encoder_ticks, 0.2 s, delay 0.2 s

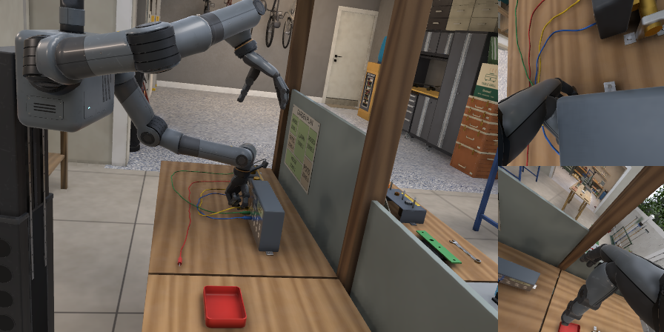R joints 95 44 -62 86 -111 88 -119, 583 22 512, 0 0 -100, 100 0 0, 96, tips 17 -13 122, 29 106 123, 6 107 125, -18 107 121. L joints 21 19 -8 68 22 -93 138, 563 329 39, 32 -45 -84, 59 -60 54, 0, tips 15 -36 106, 25 -56 109, 6 -45 63, -14 -43 57. Torso joints 869. Base. Camera 589 -1209 705, -1 95 -30, 99 5 13
3130,2551,1346,3031,780,3049,691,96,17,-13,122,29,106,123,6,107,125,-18,107,121,2285,2265,1957,2823,2301,994,3617,0,15,-36,106,25,-56,109,6,-45,63,-14,-43,57,869,0,0,2048

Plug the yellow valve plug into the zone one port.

3127,2551,1345,3026,780,3045,686,96,17,-13,122,29,106,124,6,107,125,-18,107,121,2301,2263,1957,2807,2297,1014,3625,0,21,-57,94,23,-34,92,6,-44,64,-14,-43,56,869,0,0,2048
